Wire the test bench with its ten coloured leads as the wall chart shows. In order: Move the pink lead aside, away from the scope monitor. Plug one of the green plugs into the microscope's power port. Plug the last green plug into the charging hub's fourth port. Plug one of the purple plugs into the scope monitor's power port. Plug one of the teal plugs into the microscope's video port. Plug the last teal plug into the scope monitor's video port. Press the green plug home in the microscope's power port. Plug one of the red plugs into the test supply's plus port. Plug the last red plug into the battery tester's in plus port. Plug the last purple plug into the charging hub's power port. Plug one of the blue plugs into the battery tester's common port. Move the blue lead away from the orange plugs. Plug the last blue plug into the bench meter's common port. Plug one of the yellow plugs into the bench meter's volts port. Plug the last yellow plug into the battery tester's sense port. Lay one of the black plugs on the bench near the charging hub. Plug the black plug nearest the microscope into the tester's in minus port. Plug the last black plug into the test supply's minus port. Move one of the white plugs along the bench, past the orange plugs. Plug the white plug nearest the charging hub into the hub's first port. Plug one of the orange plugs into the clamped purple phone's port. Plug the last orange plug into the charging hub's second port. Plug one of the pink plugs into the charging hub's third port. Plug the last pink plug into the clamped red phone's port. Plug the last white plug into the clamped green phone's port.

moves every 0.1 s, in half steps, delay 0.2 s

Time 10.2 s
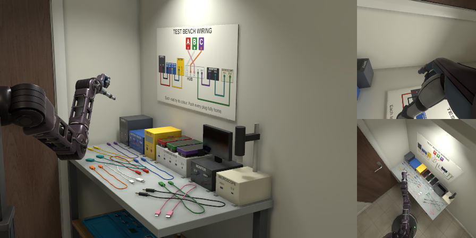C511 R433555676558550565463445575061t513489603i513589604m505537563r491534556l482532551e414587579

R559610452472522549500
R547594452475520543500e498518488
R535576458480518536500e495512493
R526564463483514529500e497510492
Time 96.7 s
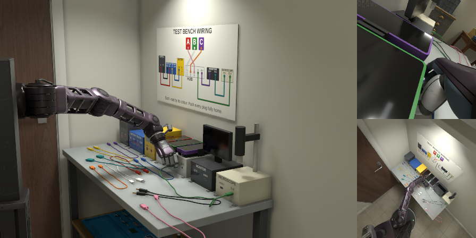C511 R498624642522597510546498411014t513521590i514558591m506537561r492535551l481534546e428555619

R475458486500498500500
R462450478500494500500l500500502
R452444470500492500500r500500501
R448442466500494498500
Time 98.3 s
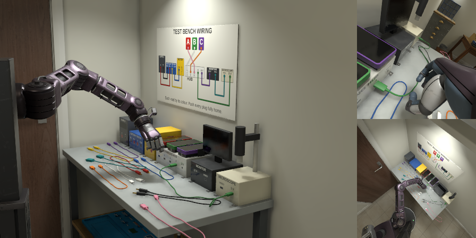C511 R484605633522597512552499414015t514520593i513560595m506537563r492533556l482533550e407531623

Rt499479502i501517500
Rt499489499
Rt499495499
hold
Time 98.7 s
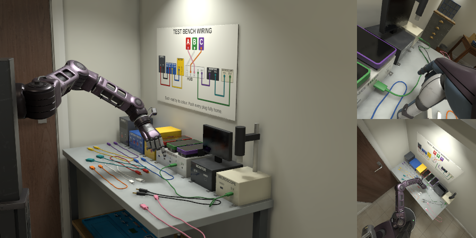C511 R484605633522597512552499414056t514493604i513587605m506537563r492533556l482533550e407531623

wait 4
B503501500
B512503500
B524507500
B536510500
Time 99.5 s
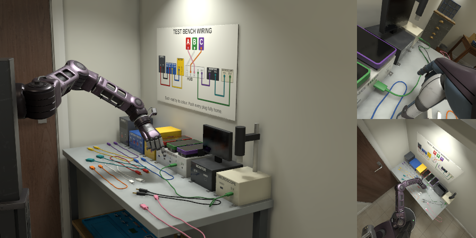C511 R484605633522597512552499414059t513490603i513585605m506537563r492533556l482533550e407531624

B547513499
B555515499
B560517499
B561518500
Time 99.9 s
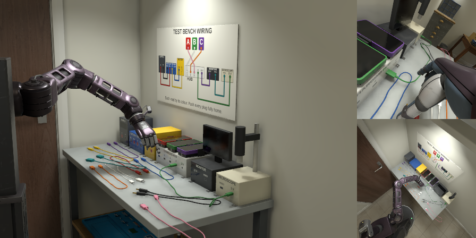C511 R478605643522597512552499414059t513490603i513585605m506537563r492533556l482533550e399531636

B560517500
B556516500
B549514499
R501498496 B540511499
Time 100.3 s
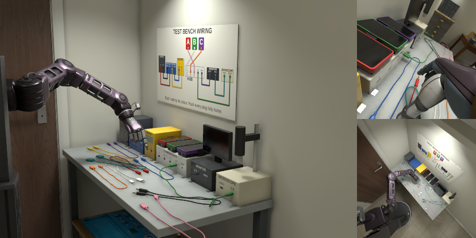C511 R462605669522597512552499414059t513490603i513585605m506537563r492533556l482533550e385531659

B529508500
B516505500
hold
hold
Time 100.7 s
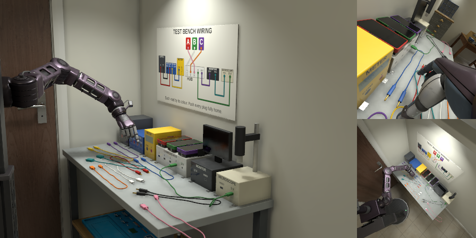C511 R453605685522597511551498414059t513490603i513585605m506537563r492533556l482533550e376531675

hold
hold
hold
hold
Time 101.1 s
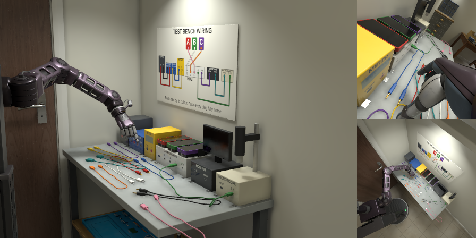C511 R453605685522597512551499414059t513490603i513585605m506537563r492533556l482533550e375531676

hold
hold
hold
hold
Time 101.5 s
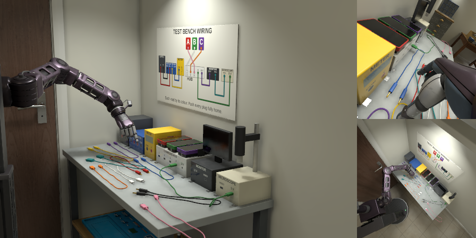C511 R452605686522597512551499414059t513490603i513585605m506537563r492533556l482533550e375531676

R500498500
R505492503499494494500
R516484511499486484500e494502501
R527472526500476474500e492500501
R534460545499464468500e486504502
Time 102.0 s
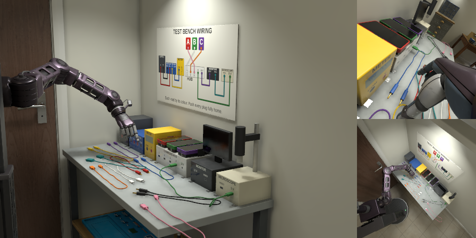C511 R453604686524596512554497416059t513490603i513585605m506537563r492533556l482533550e375531676

R532452568500450462500e474506502
R519448590502438461500e470508503
R498450610504428465500e466506502
R473460626504418473500e466508502
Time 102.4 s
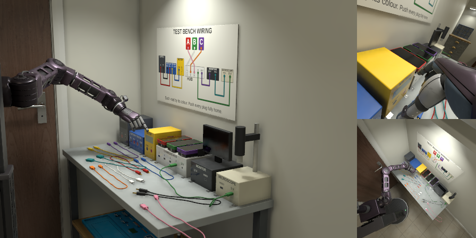C511 R460596698541589521573481434059t513490603i513585605m506537563r492533556l482533550e372531676

R441478632500412486500e464508500
R411498621496412499500e464508500
R391516598489418510500e465508500
R380532571481426517500e465508498
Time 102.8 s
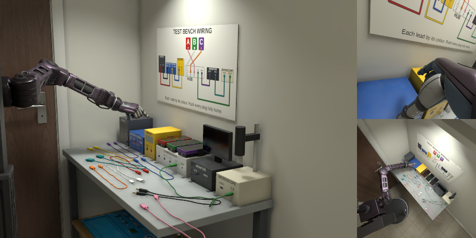C511 R455590721538582543592470477059t513490603i513585605m506537563r492533556l482533550e365532676

R383542540476438524500e471510499
R393542516474448525500e473510498
R413536499473462523500e479504497
R434528491477472518500e488502498
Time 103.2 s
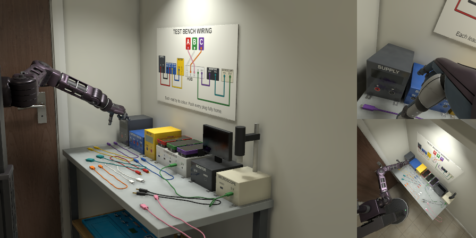C511 R431596737505590544594481530059t513490603i513585605m506537563r492533556l482533550e357533676

R456518489484482513500e494500499
R478508491e498500500
hold
hold
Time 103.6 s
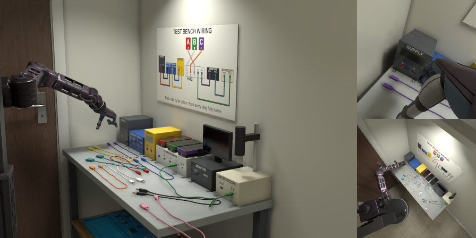C511 R416602736485595528586499551059t513490603i513585605m506537563r492533556l482533550e354534675

hold
hold
hold
R499496496
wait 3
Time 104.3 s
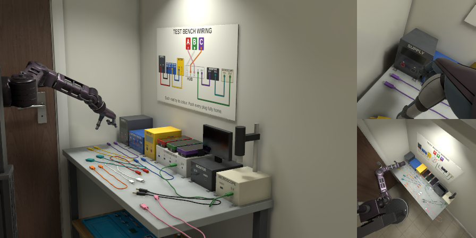C511 R415603735484595527586500551059t513490603i513585605m506537563r492533556l482533550e353534675

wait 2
R503526518498500500500t500504501i500499500
R507554539t500516501i500488500
R509570553
R507564552t500512500i500492499
R503538530t500511500i500491500
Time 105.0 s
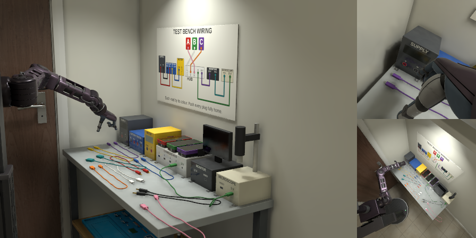C511 R416606738484595526586500551055t513492604i513583606m506537563r492533556l482533550e357538676

R500514510t500513500i500488500
Rt500512500i500489500
Rt500509500i500489500
Rt500504500i500495500
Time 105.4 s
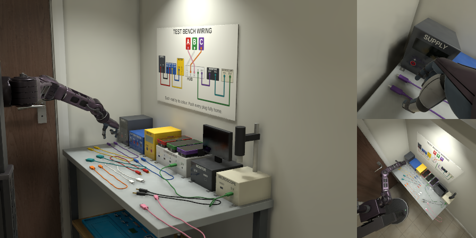C511 R417617747484595526586501551026t513512605i513566606m506537563r492533556l482533550e363548677

Rt500503500i500496500
Rt500501499i500497499
R498500498t500509498i501489497m500500498r500500499l501500499
R492518512t500503499i500496499m500500499l501500500
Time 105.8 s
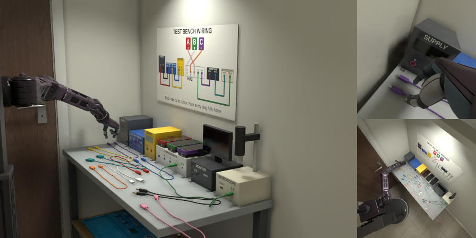C511 R417617747484595526586500551014t513520605i513557606m506537563r492533556l482533550e363549677

R486536523502498500500t500508498i501493498m500500498r500501498l500500498
R488542522t499497501i499506501m500500501r500500501l500500501
R492536513r500500501l500500501
R496528503i499506502l500500501
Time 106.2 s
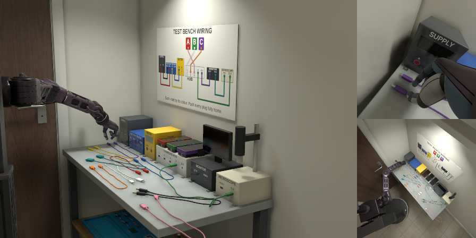C511 R416621749484595526586500552004t513526603i514550604m506537561r492534555l482533550e365553676

R498520498
R498510498
hold
hold
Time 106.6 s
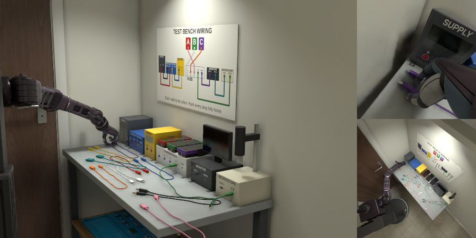C511 R415627751484595527585500552011t512523604i513556605m506537562r492534556l482533550e367560675

Rt500505500i500494500
hold
Ri501493500
R497506496t500504500i501492499
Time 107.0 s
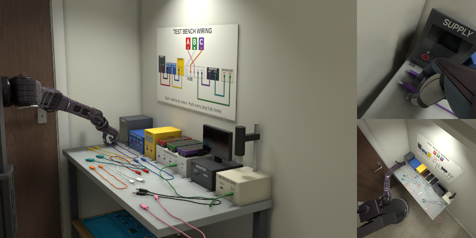C511 R415627751484595527585500552010t512523604i513555606m506537562r492534556l482533550e368560675

Rt500504500i501492499
Rt500504500i501491499
Rt501502499i501495498
Rt501506498i502491496m500500499r500500499l500500499
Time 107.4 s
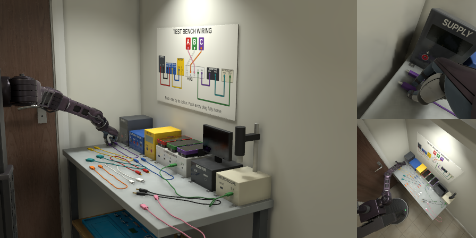C511 R415627751484595527585499552001t512529605i513550606m506537562r492534556l482533550e367560675

Rt501510496i502487494m500500497r500500497l501500498
Rt501511496i502487495
Rm500500497l501500498
Rm500500497r500500498l500500498
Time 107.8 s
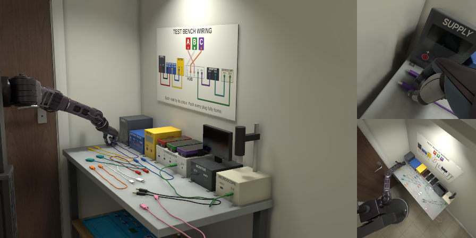C511 R415627751484595527585499552000t513529604i513548605m506537560r492534554l482533549e367560675

Rr500500498l500500498
Rm500500497r500500498l500500498
hold
Rm500500497r500500498l500501498
R495496495t502515494i503484493r500500498
R492484491t502517494i503482493l500501498
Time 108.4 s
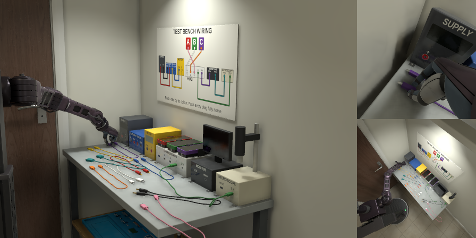C511 R415628751484595527585499552000t513529604i514548605m506537556r492534551l482533546e367560675

R489466486t501514496i500485494m500501498r500501498e477456508
R488450478t502508498i498490496l500501499
R487438472t503507498i501492497m500501499
R484428468t503509497i501490497r499501500
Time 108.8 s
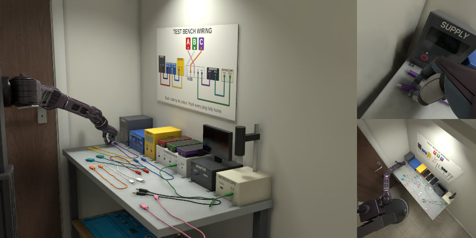C511 R414625750484595527585500552000t511530604i513548606m506537553r492534548l482534544e364556676

R482424466t503512496i502488496
R482426466t502513496i502486495r499501500e464434494
R487444474t502515495i503485494r500501499e474450492
R493470485t502516494i503483493e489474496
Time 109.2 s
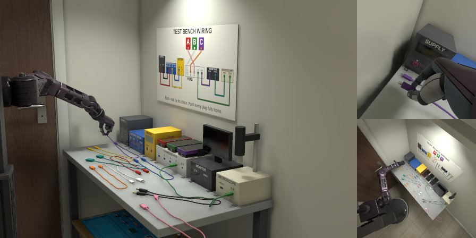C511 R411611744484595527585500552001t513529604i513548606m506538552r491535548l482535543e356542676

Rt502514495i503485494
Rt501509497i501490496
Rt501507498i500492497
Ri500492497
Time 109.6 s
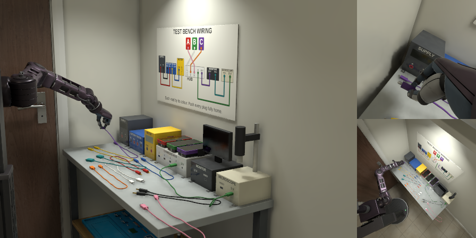C511 R410604741484595527585500552001t513529604i514548606m506538552r492536547l482535543e352535675

Rm500500501
B499500500
B491497500
B476493500
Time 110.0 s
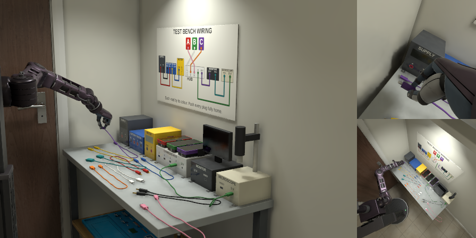C511 R410604741484595527585500552001t513529604i513548606m506538552r492536547l482535543e352535675

B462490500
B455488500
B457488500
B467490500
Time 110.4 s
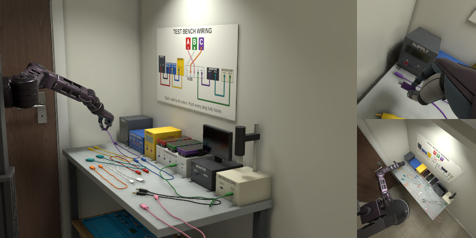C511 R413605736484595526585500552001t513529604i513548606m506538553r492536547l482535543e357535667

B483495499
hold
hold
hold
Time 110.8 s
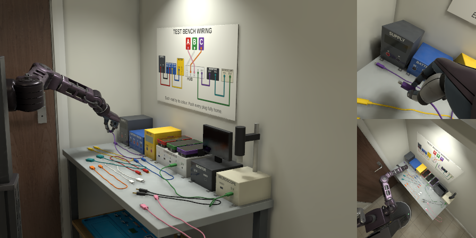C511 R423603719484595527585500552001t513529604i513548606m506538553r492536547l482535543e365535654

hold
hold
hold
hold
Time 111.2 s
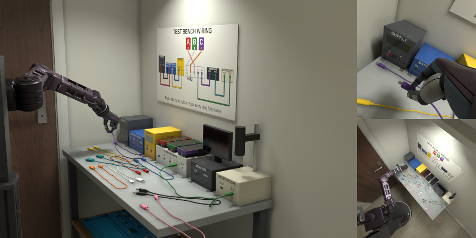C511 R422604721484595526585500552001t513529604i513548606m506538553r492536547l482535543e365535655

hold
hold
R503498491500502500500
R519498466500512500500e497486496
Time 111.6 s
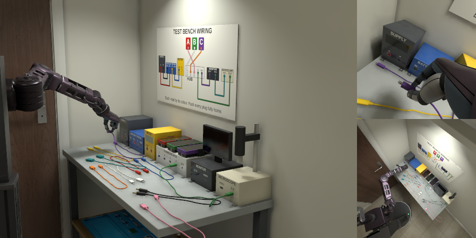C511 R422604721484595527585500552001t513529604i513548606m506538553r492536547l482535543e365535655

R536496437500524500500e501470496
R547496415500532500500e501470496
R551496406500534500500t501509497i501491497e497480496
R553498404500536500500t501511496i502489496e498492498
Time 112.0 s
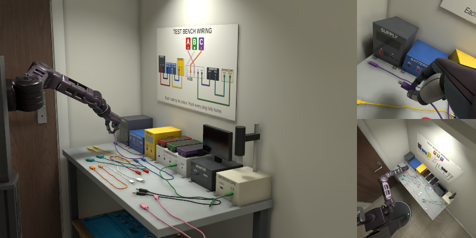C511 R426604715486595528590500544001t513529604i513548606m506538553r492536547l482535543e365532654

R554498402500536498500t501513495i502488495e502496500
R555500404498536498500t501514495i502486495m500500499e506498501
R555498404498536500500t502516494i503484493e519496503
R555498404500538500500t502513495i503486494e525498504
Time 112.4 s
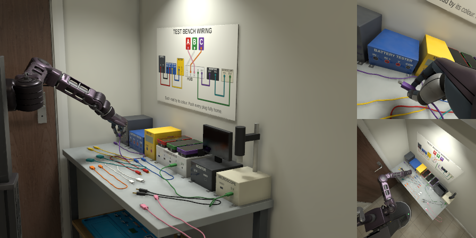C511 R438604696494595531598500521001t513529604i513548606m506538553r492536547l482535543e364529654

R555498404500538500500t502515494i503484493
R553498406498536500500t501510497i500490496
R553498406498536498500t501507498i499492497
R555498404500536498500t502507498m500500501
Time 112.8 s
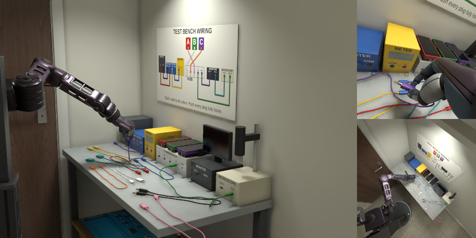C511 R450603676502595531600500494000t513530604i516548606m506538552r492536547l482535543e368529655

R555498404500536500500
R553498406500536500500
R555498406498538500500
R555498406498536500500
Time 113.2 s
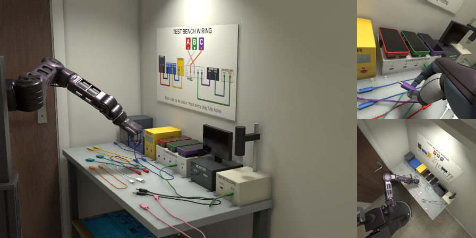C511 R462603657509595530595500470001t513529604i514548606m506538553r492536547l482535543e377529655

R553498406500536500500t501509497
R553498406500536498500t501508498i501492498
R553496408500536498500
R553496408500536500500
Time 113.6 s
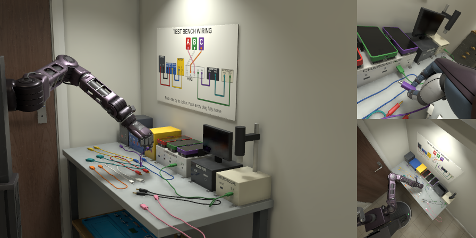C511 R474603638516595526584500446001t513529604i514548606m506538553r492536547l482535543e392526654

R555496406500536500500
R555498408500536500500
R556504409498536498500e629430385
R554528424500530500500t501508497i501490496e618472391
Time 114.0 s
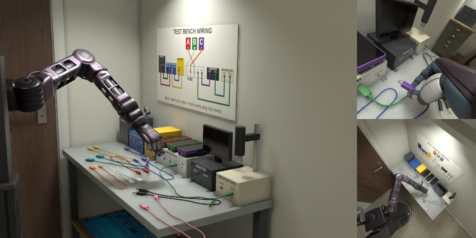C511 R484603621522595522570500428001t513529604i514549606m506538553r492536547l482535543e411520647

R552554445500524500500t501510497i501488496e596522417
R543570479500516498500t501512496i502487495e571556452
R531574503t502514495i503486495m500500499e549566476
R516546510t502516494i503484493e525546492
